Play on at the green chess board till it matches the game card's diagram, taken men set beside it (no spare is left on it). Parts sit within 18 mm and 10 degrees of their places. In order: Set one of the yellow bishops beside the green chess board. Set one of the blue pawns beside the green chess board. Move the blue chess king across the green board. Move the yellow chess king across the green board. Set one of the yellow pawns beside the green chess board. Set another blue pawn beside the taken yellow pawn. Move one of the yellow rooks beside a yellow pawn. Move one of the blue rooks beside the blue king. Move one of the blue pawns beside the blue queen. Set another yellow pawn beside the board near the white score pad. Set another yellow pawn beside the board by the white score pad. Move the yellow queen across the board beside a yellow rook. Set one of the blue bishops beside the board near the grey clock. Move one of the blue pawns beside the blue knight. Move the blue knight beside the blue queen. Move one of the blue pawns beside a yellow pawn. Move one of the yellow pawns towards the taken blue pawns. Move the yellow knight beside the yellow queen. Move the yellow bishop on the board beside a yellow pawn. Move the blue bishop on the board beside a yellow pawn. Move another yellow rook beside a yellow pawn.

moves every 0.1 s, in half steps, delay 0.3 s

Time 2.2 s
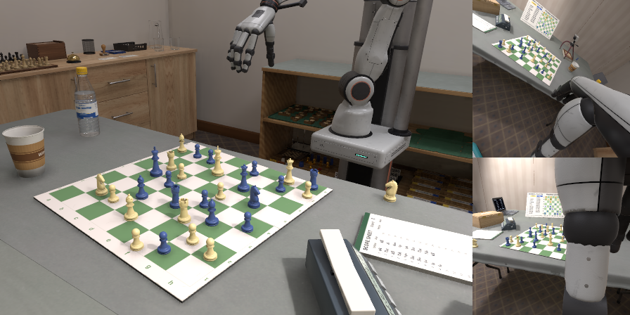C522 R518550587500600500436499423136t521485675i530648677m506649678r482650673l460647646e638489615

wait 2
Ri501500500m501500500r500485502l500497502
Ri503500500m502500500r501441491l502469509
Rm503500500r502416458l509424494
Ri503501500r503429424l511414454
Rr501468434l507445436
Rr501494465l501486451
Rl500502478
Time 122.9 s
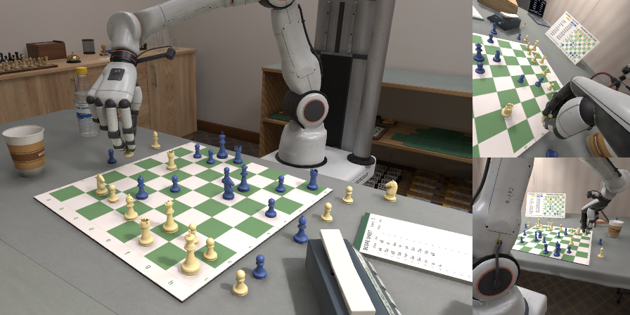C522 R433583473500600500493500400002t522553676i533576678m509578678r485561580l469559572e526491534

R501536501
R501526501
R501514501t500505499i500498499
Rt500502500i500499500m500499500
Rt500499500i500501500m500501500
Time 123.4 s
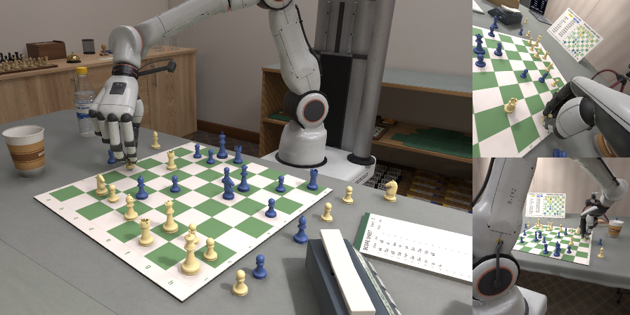C522 R433592473500600500493500400002t522553676i533576678m509578678r485561580l469559572e524492533

Rt500499500i500502500m500502500
Rt500498500i500502500m500502500
Rt500498500i500503500m500503500
Rt500494500i500508500m500506500r500499502l500499502
Rt500493500i500510500m500507500r500498506
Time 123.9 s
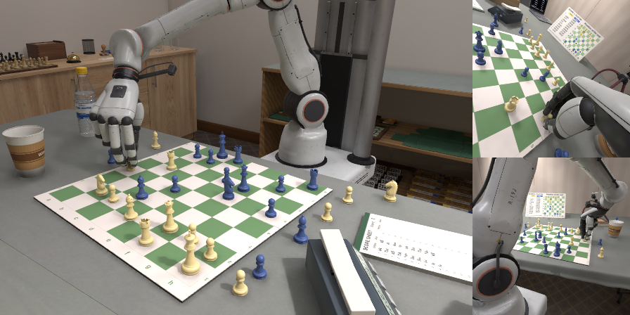C522 R433593473500600500493500400005t521552676i534577678m509580678r485561580l469559572e523492533

Rt500495500r500498505l501497507
Rt500498500r500498509l501499504
R501484499l502497505
R500464497500502500500r500499507l501498504
R496450477500504500500t500497500i500503500m500503500r500500503l501498504
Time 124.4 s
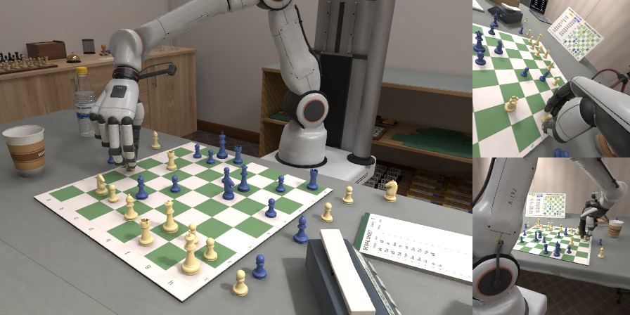C522 R433593473500600500493500400022t521545676i534588678m509588678r485559585l469557577e523492533

R489448448500508500500r500500502
R483462424500512500500r500500501l501501502
R479478411500514500500
R481492410499514501500l500501502
R482496411499512501500
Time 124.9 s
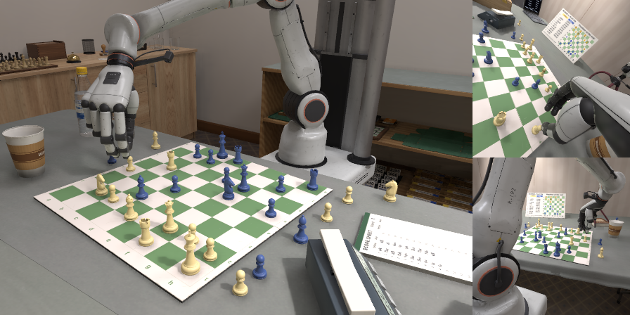C522 R431583465500600500488500401027t521542676i534591678m509590678r486557593l470554583e524492532

R486498430497510503500
R489498446497508503500
R495498470498506504500
R498498489
hold
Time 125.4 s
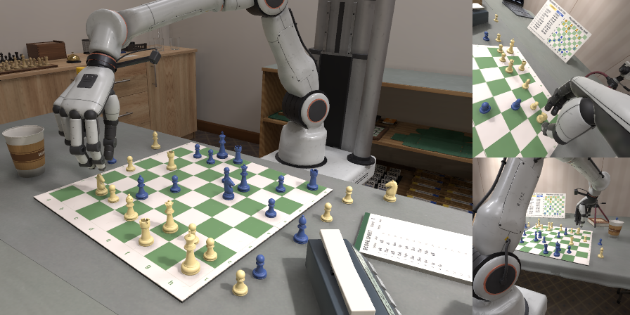C522 R426581443501600501477501403028t521542676i534591678m509591678r486557594l469555585e518496523

hold
R501502501
R503510503
R503522503
R501534504
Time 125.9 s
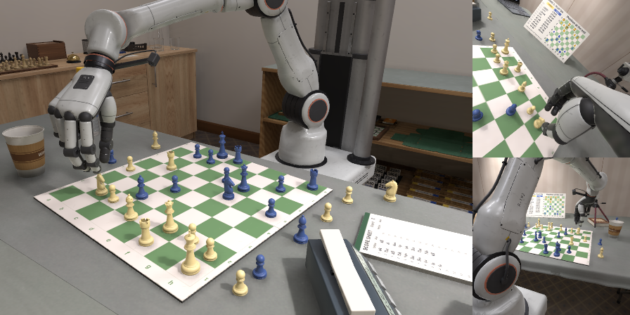C522 R425581440500600500475500403028t521542676i534591678m509591678r486557594l469555585e518497522

R500544503
R501542501
R501534501t500502500i500497500m500497500
R501520501t500505500i500494500m500495500
R501514501m500495500
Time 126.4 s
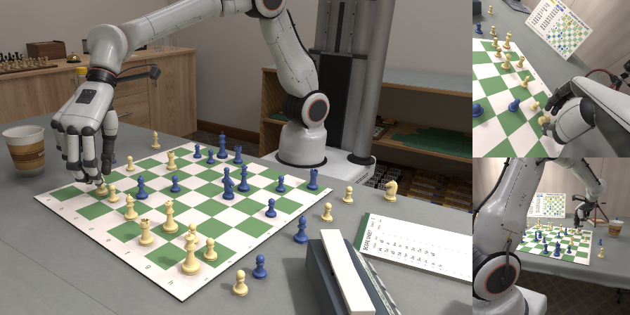C522 R425590440500600500475500403028t521542676i534591678m509591678r486557594l469555585e516498521

Rt500504500i500494500m500495500
R501500501t500504500i500494500m500495500
Rt500504500i500494500m500495500
Rt500504500i500494500m500495500
Rt500504500i500494500m500495500
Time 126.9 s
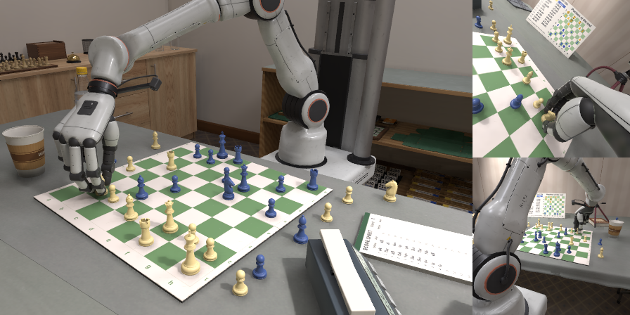C522 R425595440500600500475500403016t521547676i534584678m509584678r486557594l469555585e515498520

Rt500501499i500498499m500499499
Rt500505498i499498498m499498498r500500498l501500499
Rt501508497i499498498m499498498r500500496l501501496
Rr500500496
Ri499497499r500500496l501501496
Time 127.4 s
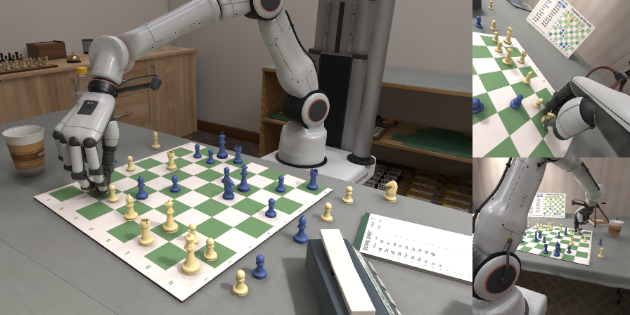C522 R425595440500600500475500403008t521549677i534578678m509580678r486557594l469555585e515498521

R501496501t501506499m500497499r500500496l501501496
R503482500r500501496
R504462499500498500500r500501496l500501497
R520446493500494500500r500501496l500501497
R542440484500488500500
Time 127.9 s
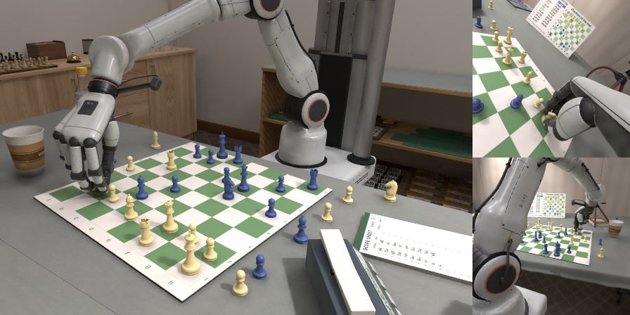C522 R426594440500600500475500403007t521551676i534578678m508580677r486557587l470557578e515498521

R562448474500480500500r500501496l500501497
R575464467500474500500
R586478464500472497500
R591488464500472497500r499502498l500501499
R588496464500472497500
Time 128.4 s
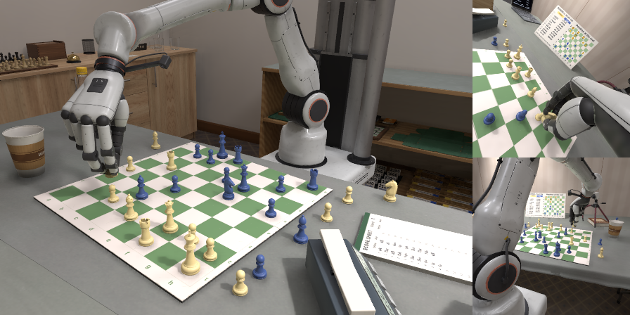C522 R436581436499600500487500401007t521551676i534578678m509580678r486558582l469559574e521495522

R588498464500470497500
R588502464499470499500
R588502464499472499500
R583508466500474497500
R572512470500476497500
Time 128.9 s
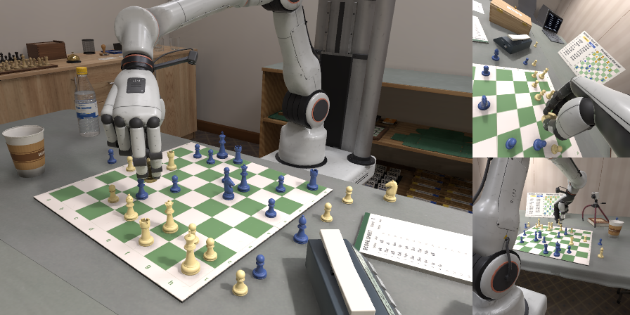C522 R460579425499600500514500401007t521551676i534578678m509580678r485560580l469560573e528493521

R552520480499482499500
R530524489499490499500
R513516496
R503504500
hold
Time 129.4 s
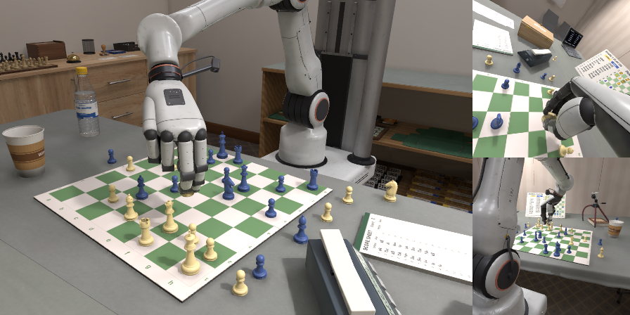C522 R478583417499600500535500406007t521551676i534578678m509580678r485560580l469560573e532492518

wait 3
R500498503
hold
hold
R500498503
hold
R500500503
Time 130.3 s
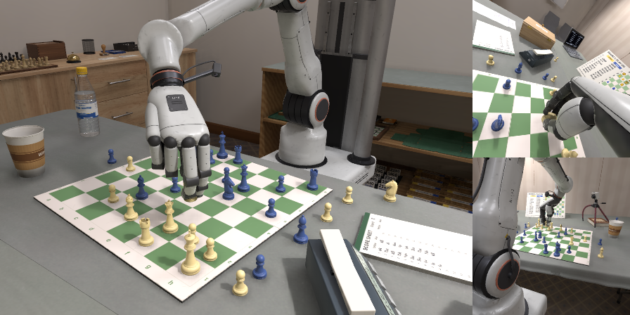C522 R479584416500600500535500406007t521551676i534578678m509580678r485560580l469560573e532493518

R503514503
R504532502
R504542502
R501538501
R501528501
R501516501t501505498i500497499m500498499
Rt500502500i500499500m500499500
